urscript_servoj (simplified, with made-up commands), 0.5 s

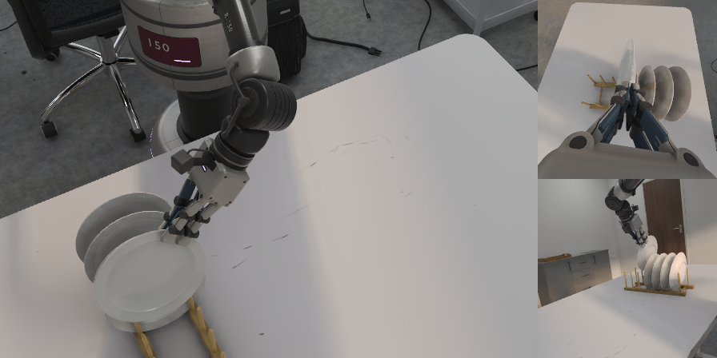R joints -34 60 50 -44 65 106, 689 256 263, 50 -42 -76, -76 -63 -15, 4. Torso joints 59. Camera 1203 591 1227, -55 -19 -81, -31 95 -2
servoj([-0.6000, 1.0554, 0.8677, -0.7644, 1.1309, 1.8451])
rq_move(247)
set_torso([0.059])

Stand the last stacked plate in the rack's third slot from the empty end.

servoj([-0.6145, 1.3777, 0.4531, -0.7481, 1.2471, 1.7311])
rq_move(255)
